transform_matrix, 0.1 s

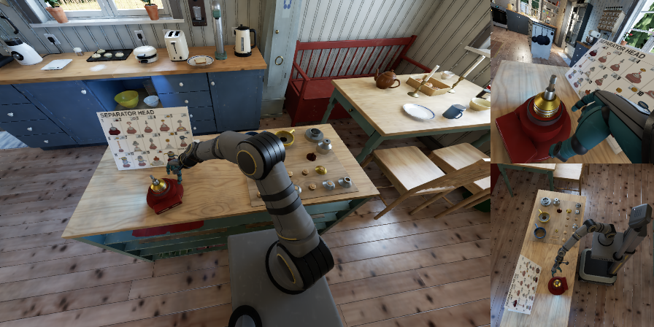R 453 402 118, -27 32 -91, 75 66 2, 45, tips 13 0 104, 13 78 105, 5 36 62. Base. Head -8 52. Camera 14 149 725, 61 -9 -79, -15 -99 0
matrix: -0.607 0.748 -0.267 0.453 0.674 0.663 0.324 0.402 0.420 0.016 -0.907 0.118; gripper: 0.045; thumb: 0.013 0.000 0.104; index: 0.013 0.078 0.105; middle: 0.005 0.036 0.062
base: 0.000 0.000 0.000
head: -0.148 0.908

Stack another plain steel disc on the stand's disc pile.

matrix: -0.598 0.754 -0.272 0.459 0.680 0.657 0.327 0.330 0.425 0.010 -0.905 0.115
